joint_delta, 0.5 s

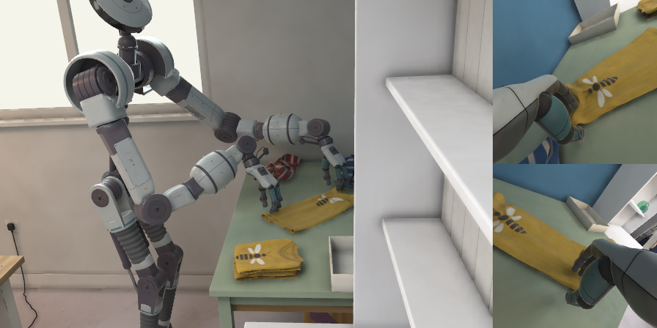R joints 28 6 -47 105 -24 -109 79, 562 20 823, 2 -3 -100, 74 -68 4, 46, tips 21 25 153, 30 91 154, 6 91 155. L joints 44 28 -24 74 54 -65 -31, 791 262 823, -1 0 -100, -76 65 1, 46, tips 21 -25 153, 30 -91 155, 6 -91 155. Torso joints 550. Base. Camera 997 -1744 1685, -26 90 -35, 96 26 -7

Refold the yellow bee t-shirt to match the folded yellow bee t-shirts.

R500503501495513507511501t500500500 L498498499495501506494500t500500500i500499500 B500500500
